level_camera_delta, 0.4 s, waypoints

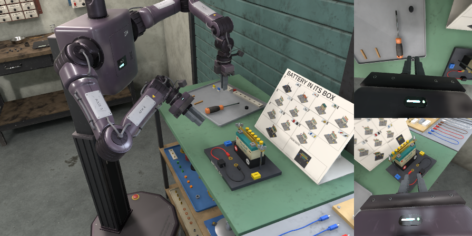R 38 635 997, 71 61 -35, -44 0 -90, 21. L 171 641 1292, 0 100 0, 33 1 -94, 9. Base. Camera 814, -4 52 85, 100 8 0

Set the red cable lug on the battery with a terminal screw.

R540558492501545501500 L501500500500500500491 B500500500
